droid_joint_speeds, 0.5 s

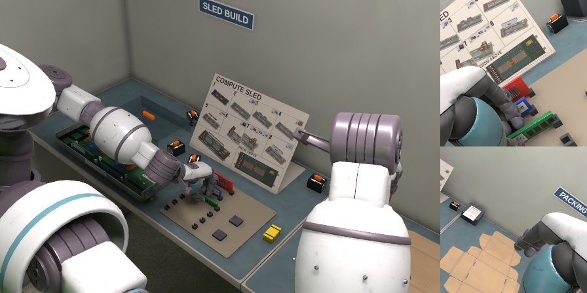R joints 2 81 62 119 90 -103 21, 429 -545 531, 0 0 -100, 100 0 0, 119, tips 21 -14 152, 30 130 154, 6 130 155. L joints 92 39 -106 118 19 -76 97, 652 54 37, 18 2 -98, -98 -1 -18, 13, tips 21 -42 153, 34 -74 155, 9 -75 154. Torso joints 528. Base. Camera -206 -756 1133, 60 52 -60, 67 -75 2

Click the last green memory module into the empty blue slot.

[0.00, 0.00, 0.00, 0.00, 0.00, 0.00, 0.00, 0.00, 0.000, 0.000, 0.000, 0.000, 0.000, 0.000, 0.000, 0.000, 0.000, 0.00, 0.00, 0.00, 0.00, 0.00, 0.00, 0.00, 1.00, 0.000, -0.012, 0.002, 0.000, 0.010, 0.000, 0.000, 0.015, 0.002, 0.000, 0.000, 0.000, 0.000]
